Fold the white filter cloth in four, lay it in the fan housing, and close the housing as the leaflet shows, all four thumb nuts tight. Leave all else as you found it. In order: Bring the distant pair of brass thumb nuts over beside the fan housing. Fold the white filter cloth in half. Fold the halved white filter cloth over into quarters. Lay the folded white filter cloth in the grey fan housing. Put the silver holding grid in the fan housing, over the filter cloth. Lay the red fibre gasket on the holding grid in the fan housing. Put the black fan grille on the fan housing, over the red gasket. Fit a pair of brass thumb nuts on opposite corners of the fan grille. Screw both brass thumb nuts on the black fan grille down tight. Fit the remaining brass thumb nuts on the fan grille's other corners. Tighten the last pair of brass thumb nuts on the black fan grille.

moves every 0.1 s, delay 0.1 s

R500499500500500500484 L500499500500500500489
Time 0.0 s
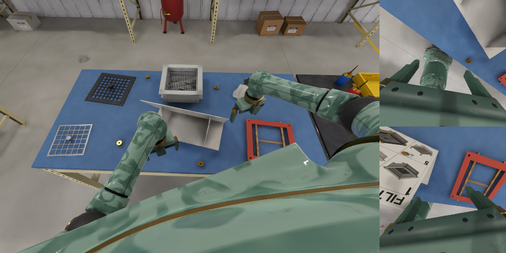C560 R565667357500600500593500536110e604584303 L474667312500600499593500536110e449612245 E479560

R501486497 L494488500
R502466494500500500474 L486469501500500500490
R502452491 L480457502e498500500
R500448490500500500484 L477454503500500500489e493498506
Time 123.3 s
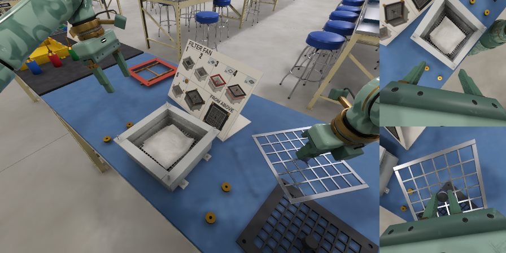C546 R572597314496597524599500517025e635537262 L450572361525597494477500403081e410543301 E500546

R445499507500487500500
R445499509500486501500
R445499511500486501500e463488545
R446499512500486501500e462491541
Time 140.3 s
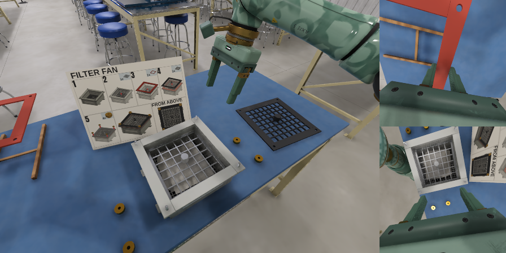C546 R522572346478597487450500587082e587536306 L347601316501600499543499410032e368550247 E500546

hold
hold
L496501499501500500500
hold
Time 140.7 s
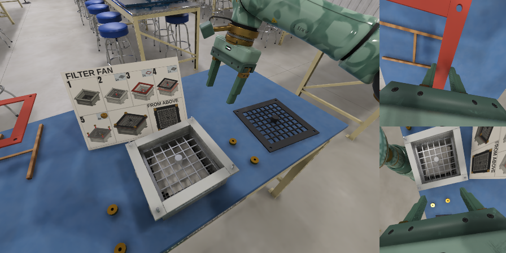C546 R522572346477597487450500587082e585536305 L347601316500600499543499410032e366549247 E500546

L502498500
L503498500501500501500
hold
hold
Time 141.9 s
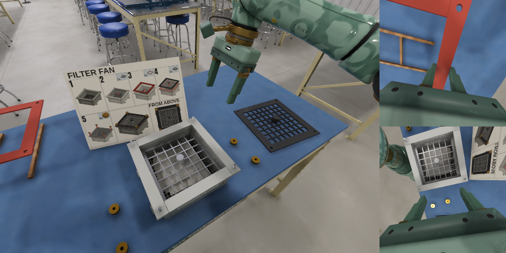C546 R522572346477597487450500587082e586536305 L366601303499600501544501410032e365539229 E500546

L545499468
L545499470500499500500
L547499475e502494491
L548498480e501500499
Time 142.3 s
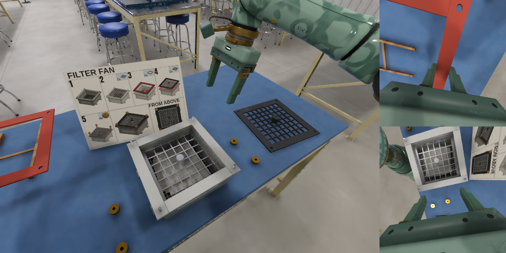C546 R522572346477597487450500587082e586536305 L385601290499600500546501411032e366534222 E500546

L549498486500500499500e499507508
L550499492
L552499498501500500500
L553499503501500500500
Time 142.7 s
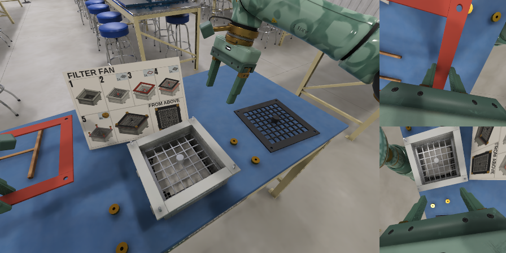C546 R522572346478597487450500587082e586536305 L406601286500600500546500411032e365539229 E500546

L554499506
L554499508500499499500
L553499509
L553499508
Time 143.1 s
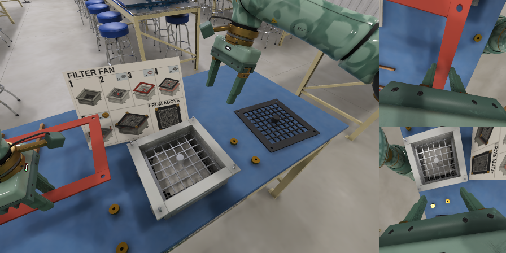C546 R522572346478597487450500587082e586536305 L429601288500600499548499412032e369556254 E500546

L555498506501500500500
L554498506
L554499507501499500500
L554499508
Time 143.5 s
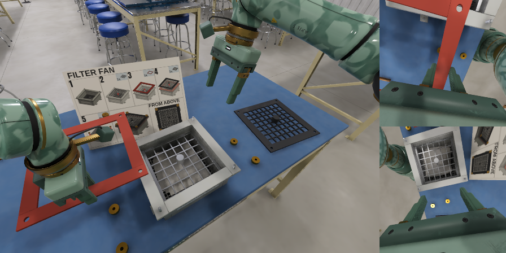C546 R522572346478597487450500587082e586536305 L451601292499600499548500413032e385562280 E500546

L553499508
L553499509e551502538
L554499509501499500500e553503533
L554499509
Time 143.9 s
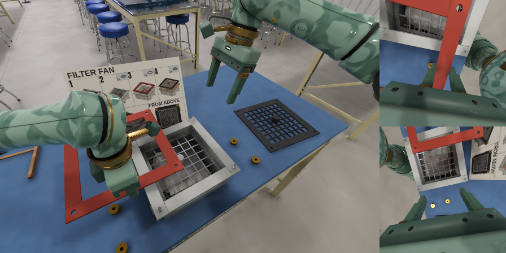C546 R522572346478597487450500587082e586536305 L474601295499600499549500413032e407562297 E500546

L551499508501499499500
L549500508
L550502509e548505511
L551506508e549509507
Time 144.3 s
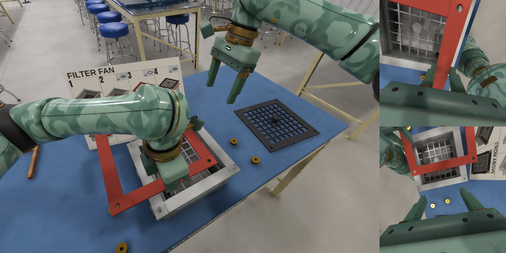C546 R522572346478597487450500587082e586536305 L496601299499600499550500413032e429561305 E500546

L538515504e536517500
L522520500e519520496
L508515499e507514496
L501506500
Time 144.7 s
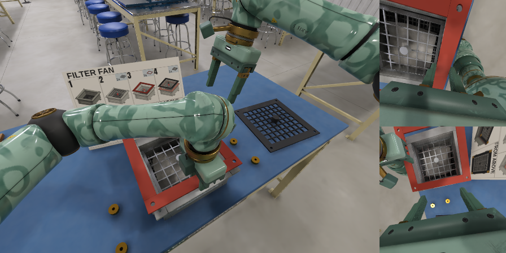C546 R522572346477597487450500587082e585536305 L510608300499600499550500413032e439568304 E500546

hold
hold
hold
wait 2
L499499500
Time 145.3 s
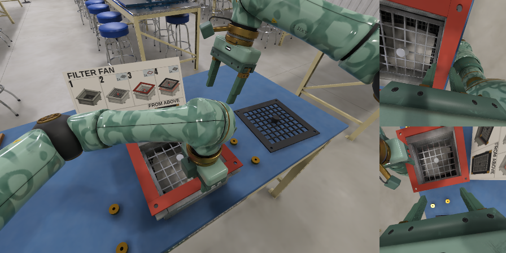C546 R522572346477597487450500587082e585536305 L509609301500600499550499414032e439568304 E500546

hold
L499499499
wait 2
L502505501503499501500
L504510503504499501500
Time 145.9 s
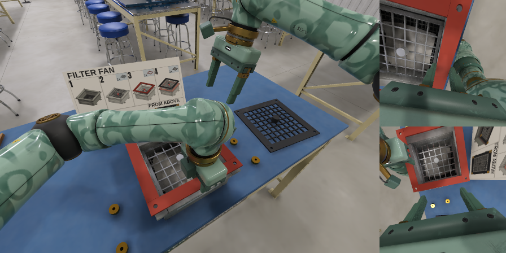C546 R522572346477597487450500587082e585536305 L509609301500600500550500414032e439569304 E500546

L503508502503499500500
L501502500
hold
hold
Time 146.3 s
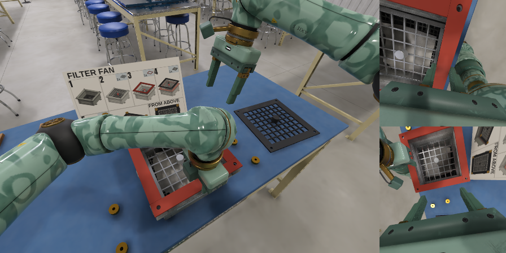C546 R522572346477597487450500587082e585536305 L510612301500600503551502414032e440570303 E500546

L500503500500501501500
L501507500
L501509499500500501500
L500509499
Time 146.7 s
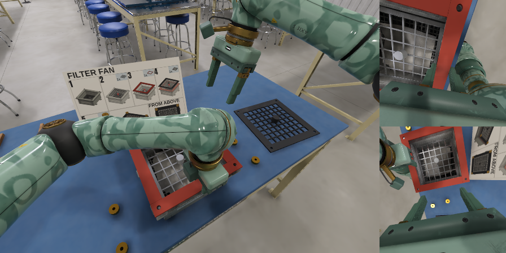C546 R522572346477597487450500587082e586536305 L511614302499600502551502414032e440572303 E500546

L500509500
L500508499
L500505499
hold
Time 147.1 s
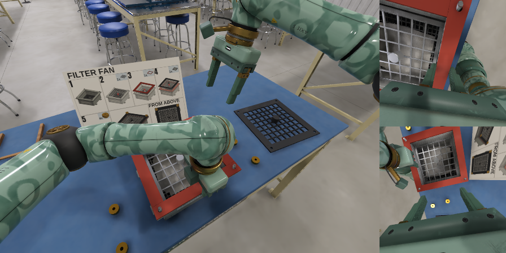C546 R522572346477597487450500587082e586536305 L511617302499600502551502414032e440574302 E500546

hold
L500503499499500500516
hold
hold
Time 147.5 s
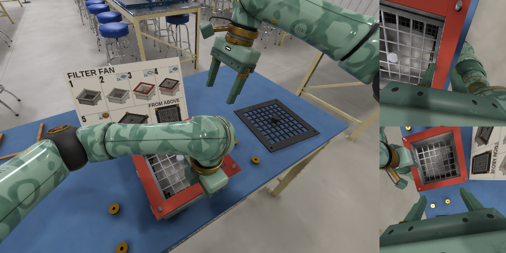C546 R522572346477597487450500587082e585536305 L511618301499600501551502414048e440575302 E500546

hold
L499489500e500494503
L499470500e501478509
L500456500e502462513
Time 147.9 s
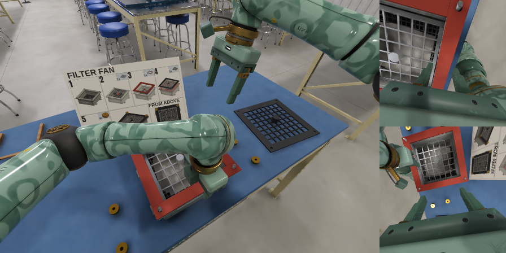C546 R522572346477597487450500587082e586536305 L510613302499600501551502414048e440571303 E500546

L500452499e502457512
L500463499e502467508
L500482499
hold
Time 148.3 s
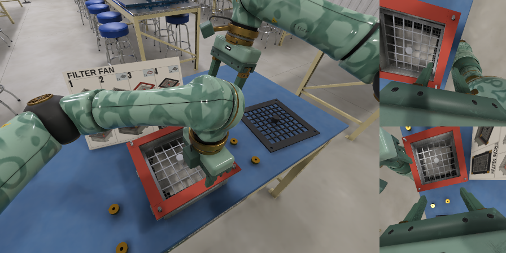C546 R522572346477597487450500587082e585536305 L511598301499600501551502414048e441558307 E500546

hold
hold
hold
B500499501
B500494508
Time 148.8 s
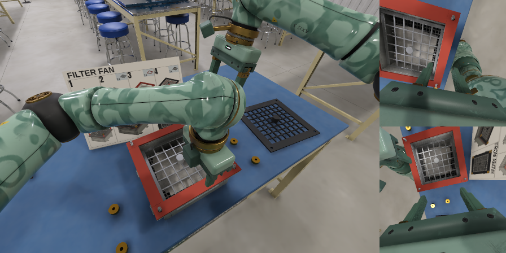C546 R522572346477597487450500587082e586536305 L511598301499600501551502414048e441557307 E500546

B500485521
B500474536
B501464549
B501456560
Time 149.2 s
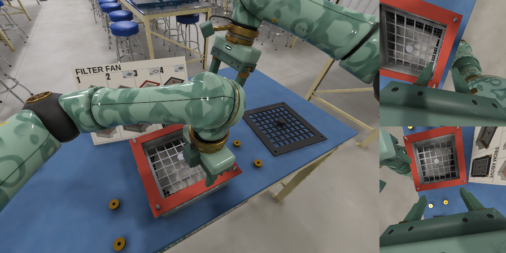C546 R522572346478597487450500587082e586536305 L511598301499600501551501414048e441558307 E500546

B502451568
L500499500 B502448573
B503447574
B503448572
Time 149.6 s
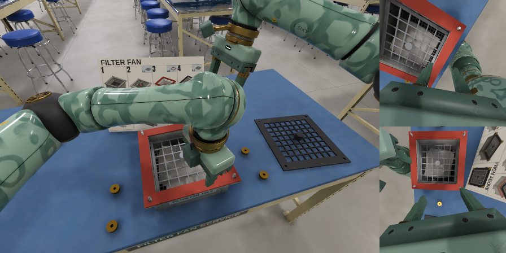C546 R522572346478597487450500587082e586536305 L511598301499600501551502414048e441557307 E500546

B502452566
B501458558
B501466547
B500476533
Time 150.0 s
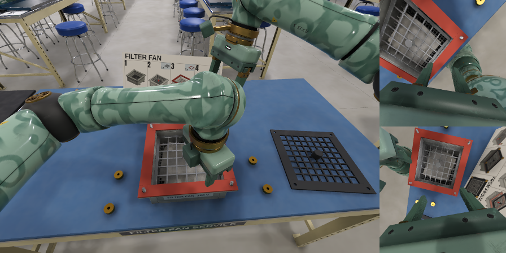C546 R522572346477597487450500587082e585536305 L510598301499600501551502414048e440557307 E500546

B500487518
hold
hold
hold
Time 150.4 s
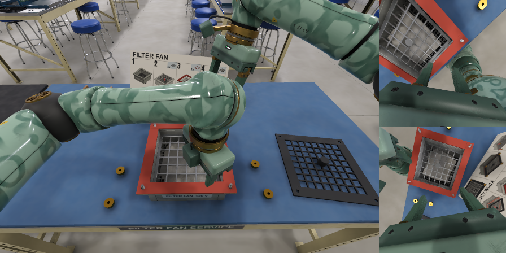C546 R522572346478597487450500587082e586536305 L511598301499600501551502414048e441557307 E500546

hold
hold
R522507496501499499495 L491494503501501499506
R543514494502498497489 L481489507501501497513
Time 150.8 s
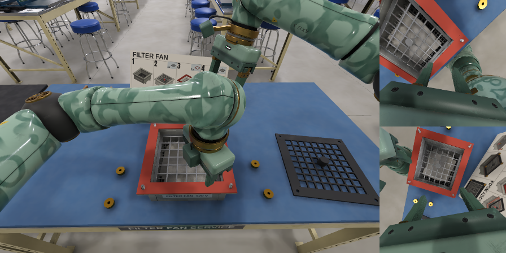C546 R525573346478597487449500586076e588537304 L509597302500600502551502414053e439557307 E500546

R554517492502498497500 L478486508501501496500
R554517492502498497494 L478486508501501496506
R554516492502498497500 L477486508502501497500e474499496
R553516492502498496494 L478487509502501497507
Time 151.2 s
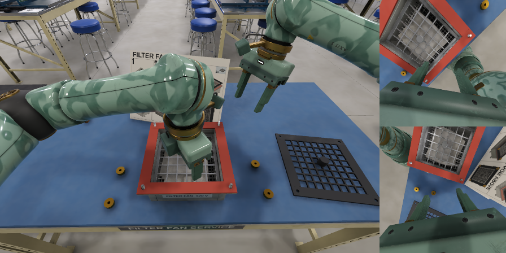C546 R548580343482598490447499585065e606542296 L499591306506600504549501413067e427556306 E500546

R554517493502498496500 L478487509502501497500
R553517493502498496494 L478486508501502497506
R553517492502498497500 L478486508501502497500
R553516492502498497500 L478487508502501497503
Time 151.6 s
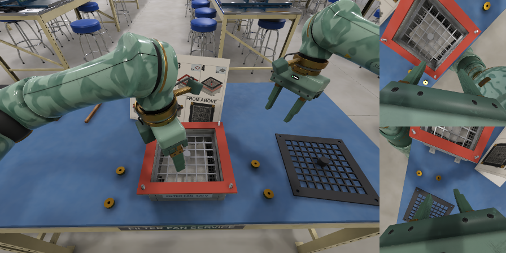C546 R571588340488599493444499583053e619547286 L490585309511599506547500412080e416555303 E500546

R553516492502498496500 L478487509502501497500
R553517493502497496500 L477486509501501497500e478502490
R553517493502498496500 L477486509501501496500e479502489
R553517493502498496497 L478487508502501496500e479500489
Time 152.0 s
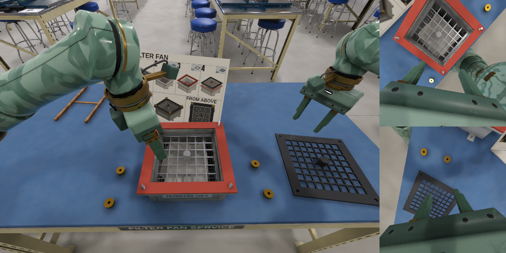C546 R593595337493600496442499581053e628550275 L480580313516598508546500411083e406555298 E500546

R553516492502498496500 L478487508502501497500e480499489
R552516492502498496500 L478487508502501497500
R553516493502498497500 L478486509502501497500
R549516493502498497500 L479487508501501497500
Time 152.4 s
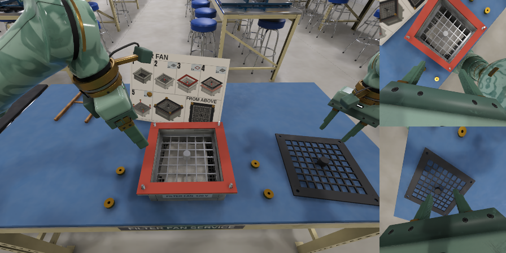C546 R616602334498600498439500579050e633552265 L471574317522597511544500410083e398555293 E500546

R531509496 L487492505
R511503498 L495497502
R501500500501500499500
hold
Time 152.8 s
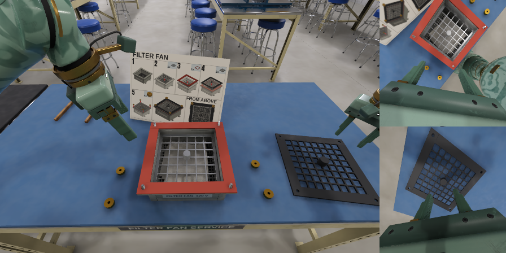C546 R624605333499600500438500579050e635553262 L467572318523597511544500410083e395554291 E500546

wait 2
R499499500 L500500499
hold
R498499501
hold
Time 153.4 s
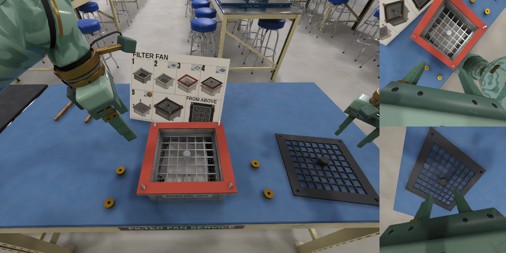C546 R624605334500600500438500579050e635553262 L467572318523597511544500410083e395554291 E500546

hold
hold
R501517500
R501535501
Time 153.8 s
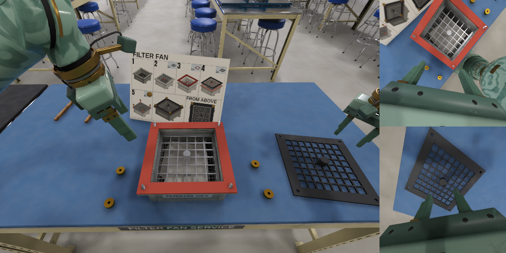C546 R624605334500600501438500579050e634554262 L467572318523597511544500410083e395554291 E500546

R502544502
R502543502500500500500
R501542501
R500539500
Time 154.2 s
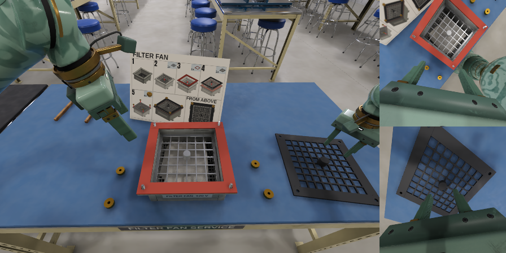C546 R624624335500600500438500579050e632560264 L467572318523597511544500410083e395554291 E500546

R501531500
R500522500
R500517500
R500515500
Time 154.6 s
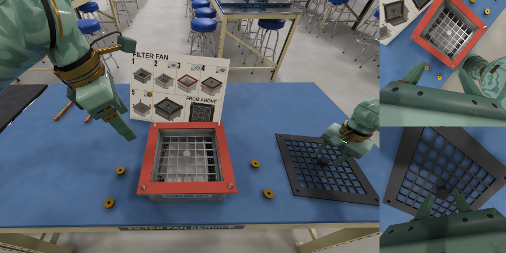C546 R625636335500600500438500579050e631565265 L467572318523597511544500410083e395554291 E500546

R500510499
hold
hold
R500499500500500500460
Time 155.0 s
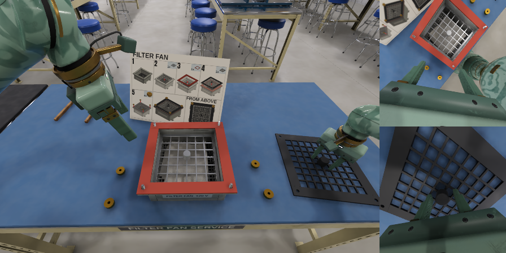C546 R625640335500600500438500579050e630566265 L467572318523597511544500410083e395554291 E500546

R500499500500500500460
R500499500500500500467
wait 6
R501499499
hold
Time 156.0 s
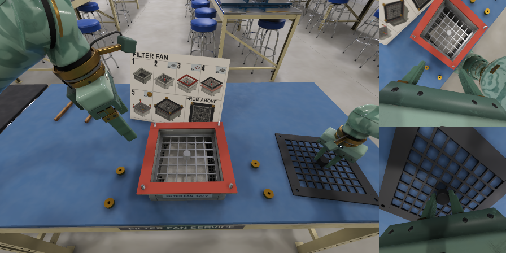C546 R625640335500600500438500579029e630566265 L467572318523597511544500410083e395554291 E500546

hold
hold
R500482500
R499466499
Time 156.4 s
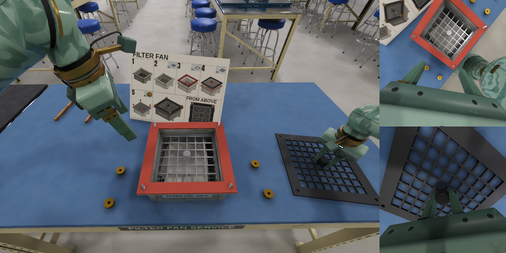C546 R625637334500600500438500579029e631565264 L467572318523597511544500410083e395554291 E500546

R500457499
R499458499
R500458500
R500458500
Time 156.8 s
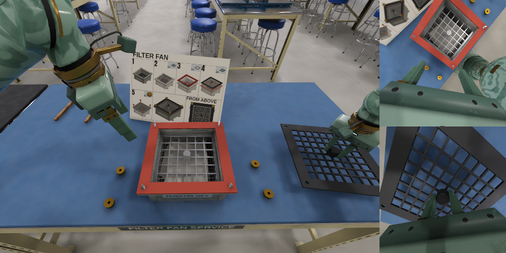C546 R625620335500600500438500579029e633559263 L467572318523597511544500410083e395554291 E500546

R500458500
R499459500
R500459499
R500461499
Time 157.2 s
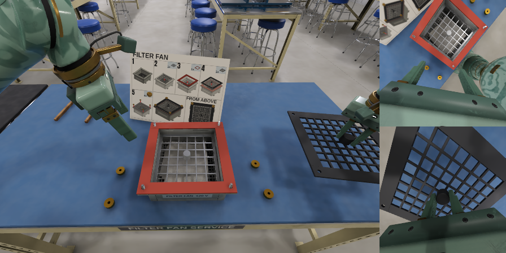C546 R625603335500600500438500579029e634553263 L467572318523597511544500410083e395554291 E500546

R500475500
R500490500
hold
hold
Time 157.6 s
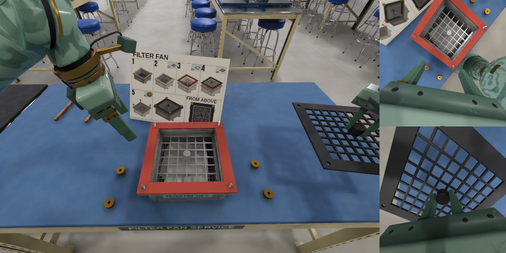C546 R625597335500600500438500579029e634551263 L467572318523597511544500410083e395554291 E500546

R478499499500499500500
R456499498500498500500e497497507
R446498498
R446498498500498500500
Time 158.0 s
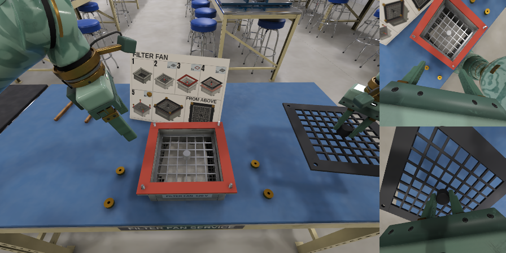C546 R611597334500600500437500578029e633551266 L468572318523597511544500410083e396554291 E500546

R446499498500497501500
R447499498500497501500
R448498498
R447498498500498500500
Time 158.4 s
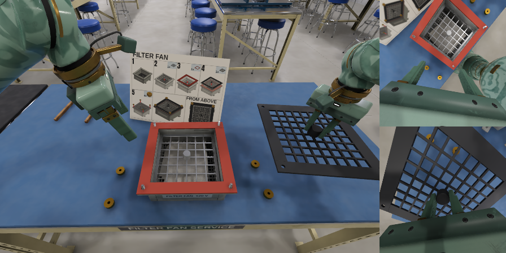C546 R588597334500600500435500576029e628552274 L467572318523597511544500410083e395554291 E500546

R447498498500497500500
R448499498
R448499498500498501500
R448499498500498501500
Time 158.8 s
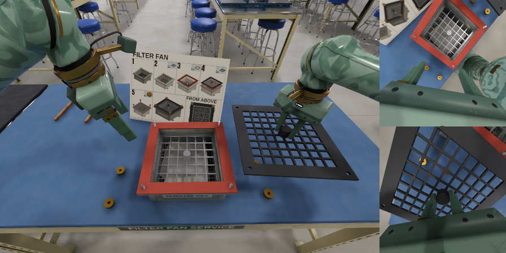C546 R566597333500600500433500574029e619552285 L467572318523597511544500410083e395554291 E500546

R447498498500497500500
R448498498
R448498498500498500500
R448499498500498501500
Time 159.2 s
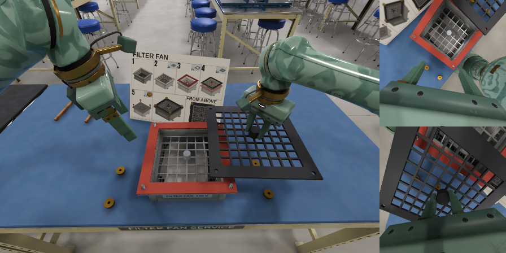C546 R544597332500600500431500572029e606551296 L468572318523597511544500410083e396554291 E500546

R448499498500497501500
R448499498
R448498499501498500500
R449499499501498500500
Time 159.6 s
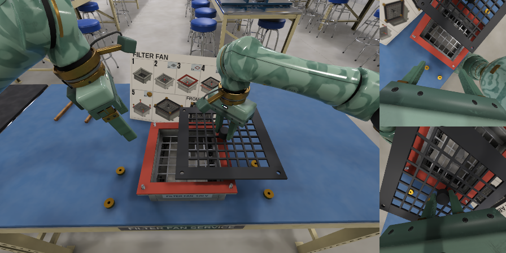C546 R522597331500600499428500570029e588549304 L468572318523597511544500410083e395554291 E500546

R450502498
R455507498500499501500e460509507
R468515499e471516503
R482520500e484517500
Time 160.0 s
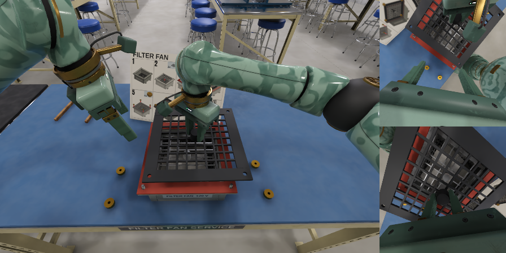C546 R503601331500600499427500569029e572552308 L468572318523597511544500410083e396554291 E500546

R493514500
R498504499
hold
hold
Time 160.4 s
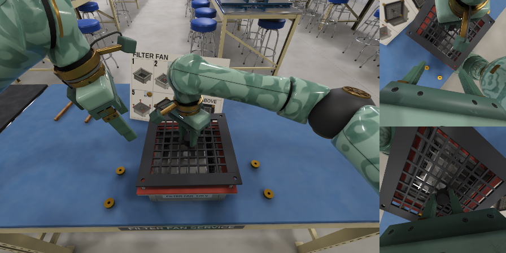C546 R501605331499600500427500569029e570555308 L468572318523597511544500410083e395554291 E500546

R501499500
hold
R501499500
R501500500
